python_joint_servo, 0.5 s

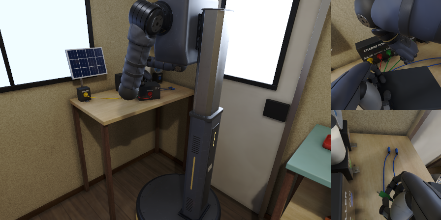R joints 28 15 -25 75 2 -112 158, 533 -297 849, 34 -3 -94, -71 -66 -24, 0, tips 18 37 105, 19 57 108, 7 45 62, -10 43 56, -22 42 51. L joints 19 1 -53 93 9 -60 48, 443 -156 896, -11 -41 -90, -96 28 -1, 10, tips 18 -29 106, 18 -65 108, 6 -43 74, -10 -40 66, -21 -39 60. Torso joints 815. Base. Camera -479 874 1319, 52 -75 -40, -81 -58 3
right.servo_j([0.488, 0.269, -0.434, 1.308, 0.042, -1.947, 2.752])
right.gripper.move(0.000)
right.move_thumb(0.018, 0.037, 0.105)
right.move_index(0.019, 0.057, 0.108)
right.move_middle(0.007, 0.045, 0.062)
right.move_ring(-0.010, 0.043, 0.056)
right.move_little(-0.022, 0.042, 0.051)
left.servo_j([0.334, 0.010, -0.920, 1.626, 0.149, -1.056, 0.838])
left.gripper.move(0.010)
left.move_thumb(0.018, -0.029, 0.106)
left.move_index(0.018, -0.065, 0.108)
left.move_middle(0.006, -0.043, 0.074)
left.move_ring(-0.010, -0.040, 0.066)
left.move_little(-0.021, -0.039, 0.060)
torso.move(0.815)
base.move(0.000, 0.000, 0.000)

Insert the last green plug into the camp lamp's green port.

right.servo_j([0.488, 0.279, -0.427, 1.304, 0.046, -1.940, 2.740])
right.move_thumb(0.022, 0.062, 0.087)
right.move_index(0.024, 0.032, 0.087)
right.move_ring(-0.011, 0.042, 0.056)
left.servo_j([0.325, 0.014, -0.922, 1.617, 0.144, -1.045, 0.839])
left.move_thumb(0.018, -0.028, 0.107)
left.move_index(0.017, -0.065, 0.108)
left.move_middle(0.006, -0.043, 0.075)
